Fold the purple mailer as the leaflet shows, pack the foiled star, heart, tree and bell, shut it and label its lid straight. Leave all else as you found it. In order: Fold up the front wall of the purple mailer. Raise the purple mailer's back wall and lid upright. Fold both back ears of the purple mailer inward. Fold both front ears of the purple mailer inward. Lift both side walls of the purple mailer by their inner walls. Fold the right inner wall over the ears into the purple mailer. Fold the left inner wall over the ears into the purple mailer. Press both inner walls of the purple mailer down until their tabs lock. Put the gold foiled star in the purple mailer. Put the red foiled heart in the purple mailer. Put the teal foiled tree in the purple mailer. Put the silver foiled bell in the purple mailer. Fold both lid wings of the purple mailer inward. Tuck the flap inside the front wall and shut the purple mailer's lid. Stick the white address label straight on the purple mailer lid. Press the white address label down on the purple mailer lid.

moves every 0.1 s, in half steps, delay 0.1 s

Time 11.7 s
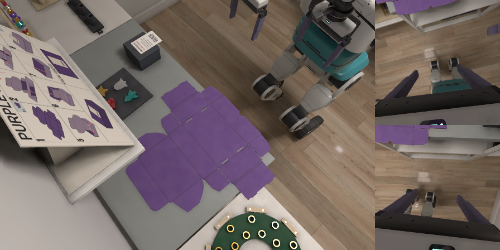C565 R557702451500600500445500583128e555647525 L614692410500600500444500583128e660638352

hold
B504500502
B516500506
B531500511
B544501516
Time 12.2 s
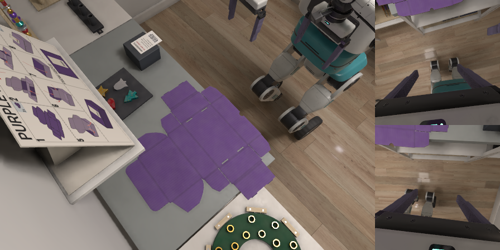C565 R554702447500600500444500583128e552647523 L611692408499600500444500583128e658638350

B553501520
B557501522
B557501521
B551501519
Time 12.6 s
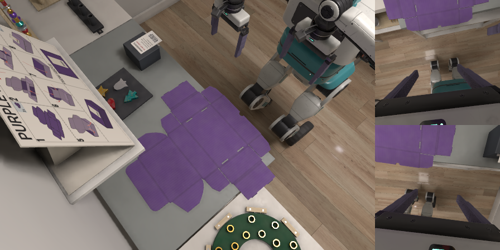C565 R536702427500600500439500579128e531647504 L595692390500600500439500579128e647638338

B541501515
B527500510
B512500505
hold
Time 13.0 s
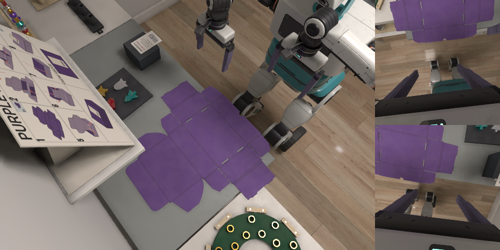C565 R524702412500600500436500576128e514647486 L585692378500600500435500576128e638638326

hold
hold
hold
hold
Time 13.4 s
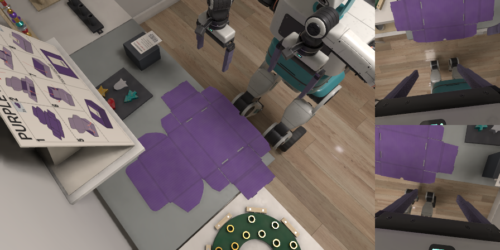C565 R525702413500600500436500576128e514647486 L586692379500600500435500576128e638638326

hold
R500498500 L500498500
R500490500e500488500 L500488500e500488500
R500474500e500474500 L500474500e500474500
R500460500e500462500 L500462500e500462500
R500452500e501456498 L500452500e499456502
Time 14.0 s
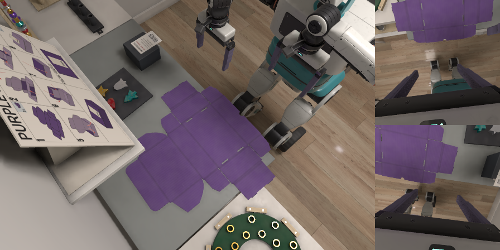C565 R525699412500600500436500576128e514645486 L586689379500600500435500576128e638635326

R500448500e501454498 L500448500e499454502
R500452500e501456498 L500452500e500456500
R500458500e500458500 L500458500e500458500
R500458500e500458500 L500458500e500458500
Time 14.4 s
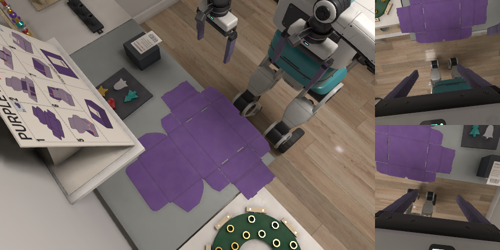C565 R525688412500600500436500576128e514635486 L586678379500600500435500576128e638626326

R500460500e500458500 L500460500e500458500
R500462500e500460500 L500462500e500460500
R500462500e500460500 L500462500e500460500
R500460500e500460500 L500460500e500460500
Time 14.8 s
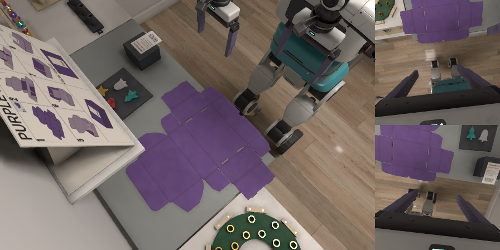C565 R525679412500600500436500576128e514626486 L586669379500600500435500576128e638617326

R500464500e499462502 L500464500e501462498
R500476500e499468502 L500476500e500466497
R500490500
hold
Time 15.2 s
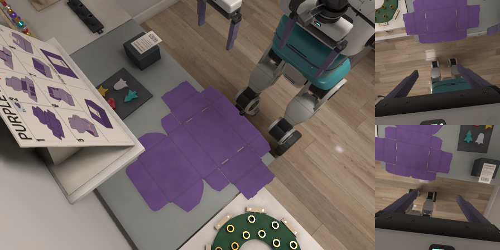C565 R525672412500600500436500576128e514617486 L586662379500600500435500576128e638608326

hold
R500498500
hold
L500498500 E501501
E505510
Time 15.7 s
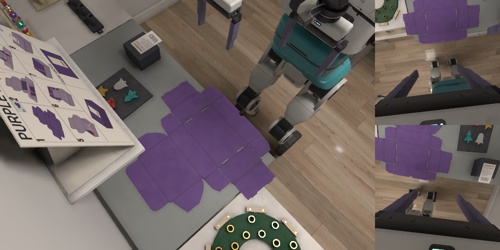C565 R525672412500600500436500576128e514617486 L586662379500600500435500576128e638608326

E510521
E511524
hold
hold
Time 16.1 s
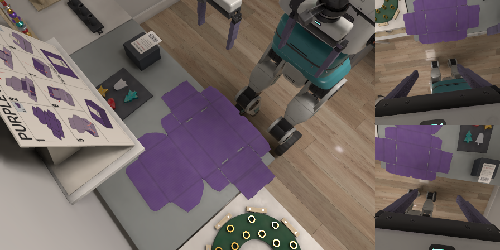C565 R525672412500600500436500576128e514617486 L586662379500600500435500576128e638608326

hold
hold
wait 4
R503502497498502499500
R511504491495504493500
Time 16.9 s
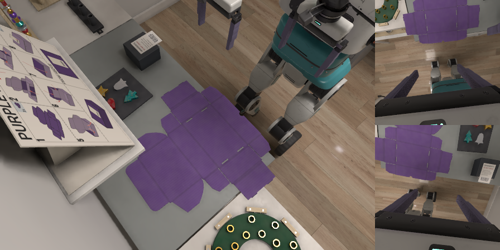C565 R525672412500600500436500576128e514617486 L586662379500600500435500576128e638608326

R519506484492506491500
R525508477489510485500
R534510469486514480500
R542508463484520476500
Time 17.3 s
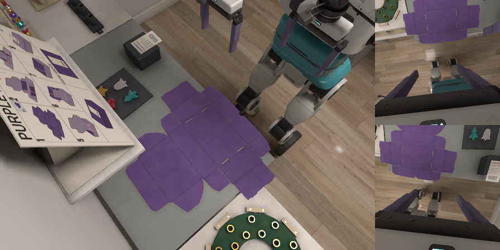C565 R529673409507600494440509579128e513619486 L586662379500600500435500576128e638608326

R549504458482524472500e494514508
R554498452482526466500e494516510
R557492446480530459500e492524512
R558484441479536453500
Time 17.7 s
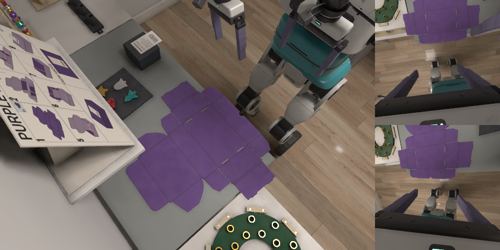C565 R539674400525594479458531586128e512622488 L586662379500600500435500576128e638608326

R558472439480540449500
R552458436481544442500
R543446434484548436500
R529436435486550430500
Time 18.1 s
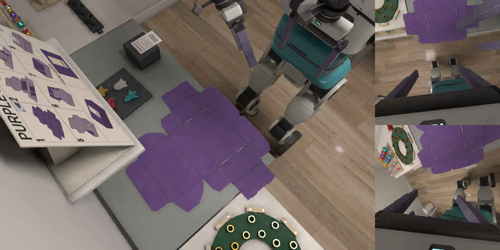C565 R551668386548575455501551586128e510629491 L586662379500600500435500576128e638608326

R510426435488552424500
R489420438491554418500
R464420443493556413500
R439424451496558410500
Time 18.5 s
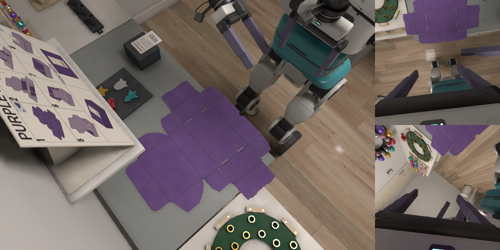C565 R554653372557539428560540569128e509637495 L586662379500600500435500576128e638608326

R416432460497558405500
R391446470496556402500
R370464483498556401500
R354484499496558400500
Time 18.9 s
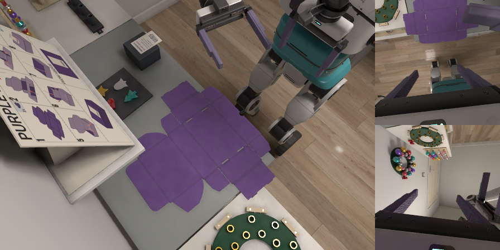C565 R536638363535502406593483534128e509644501 L586662379500600500435500576128e638608326

R346508514496558400500
R346534526496558397500e507526522
R356556533495556388500e505512515
R376576534495554385500e502504504 Le500498500
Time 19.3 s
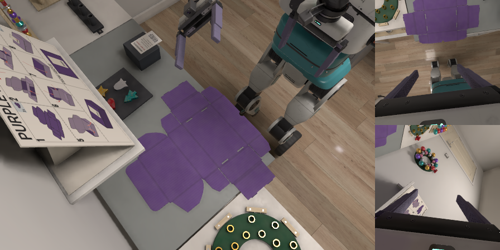C565 R503640366487491401559419499128e511651508 L586662379500600500435500576128e638608326

R400592528498548388500e496498489 Le502500501
R420596523497546395500e493494478 Le503500503
R434598522496550402500e490490468
R442598524498552407500
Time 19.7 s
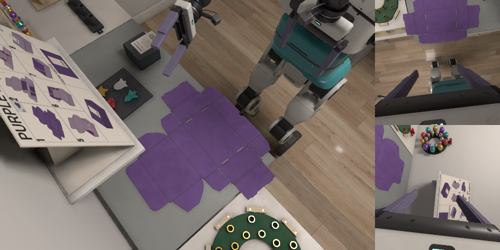C565 R480658373453515413477403495128e511651506 L586662379500600500435500576128e638607326

R454596526499554412500
R470592529499556418500e488496456
R485586530501556425500e489492454 Le497504497
R500578531503554432500e491492455
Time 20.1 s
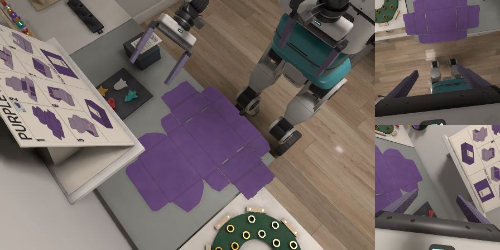C565 R470680379444550434423439519128e508650498 L586662379500600500435500576128e638607326

R512570529505552439500e492494457
R521558528507548446500
R528546526507544451500
R532538522508538457500
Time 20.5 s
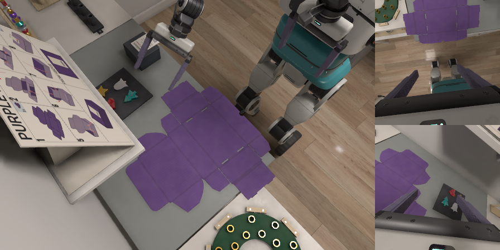C565 R472695385453577457417477551128e506649489 L586662379500600500435500576128e638608326

R531530519510532464500
R531522516509528471500
R527516512507522477500
R521512510506516484500
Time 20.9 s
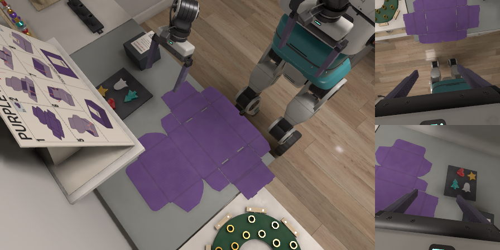C565 R479702389468591473429496571128e506649482 L586662379500600500435500576128e638608326

R513506506503510490500
R507504504502506494500
R502502501
hold
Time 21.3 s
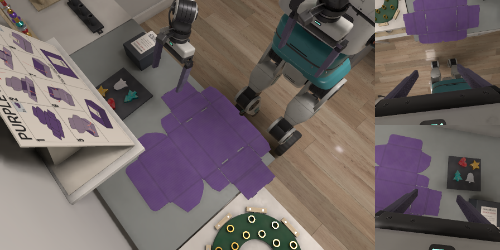C565 R482703391474594478436500577128e505649480 L586662379500600500435500576128e638608326

hold
hold
L500502503503498500500
L500504513508496499500
L499508523514492499500
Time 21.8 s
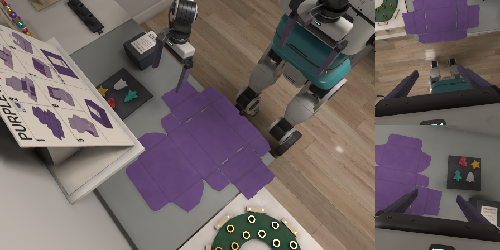C565 R482704391474594478436500577128e505649480 L586662379500600502435499576128e638608326

L500510531521488497500e505508488
L498510540529486496500e507512485
L495506549535480496500e508522481
L493502557542474494500e510528479
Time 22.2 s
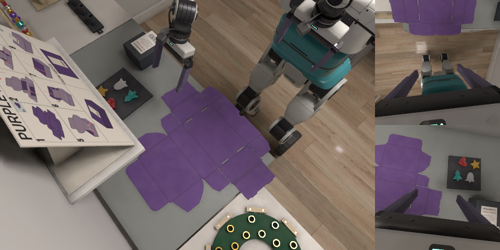C565 R482704391474594478436500577128e505649480 L585664387501598520428487568128e638611324

L490496565549470492500e514532478
L483486567554466489500e514536478
L475474566558460484500e515540476
L465462560563452478500e519542474
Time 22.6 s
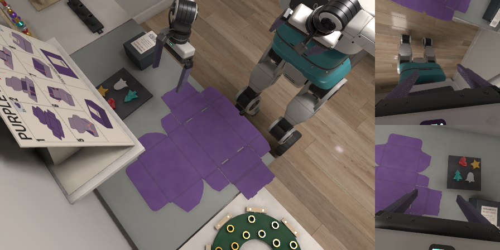C565 R482704391474594478436500577128e505649480 L582662401499584555412473540128e641617319

L454450548567448473500e522546474
L438440529570442470500e526550475
L423436508574438466500e531552476
L409440480576434460500e532554478
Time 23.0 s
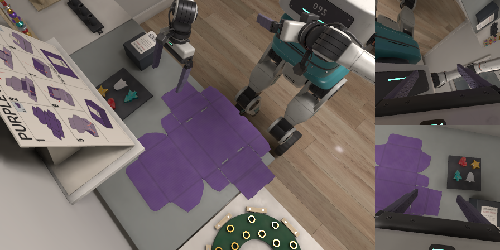C565 R482704391474594478436500577128e505649480 L571651410483548586402486488128e645627314

L398450447579430454500e535554480
L388464415581426448500e537552484
L384482383582424444500e536548489
L384500356583424442500e535544490
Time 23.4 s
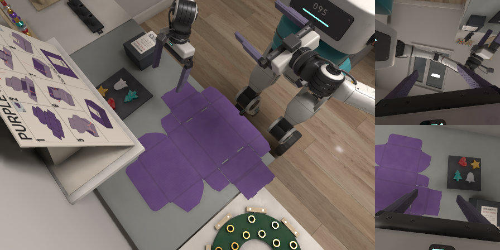C565 R482704391474594478436500577128e505649480 L548641396445509583426542447128e652638310

L392518334586424442500
L405536322589424442500
L421548315589426445500
L441560316591426449500
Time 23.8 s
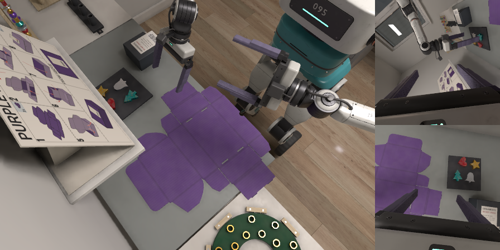C565 R482704391474594478436500577128e505649480 L525647360409500542486594470128e658646308

L463570321591426452500
L484578337590428459500e492504501
L504580354586428463500e486504501
L521584373584428466500e487506500
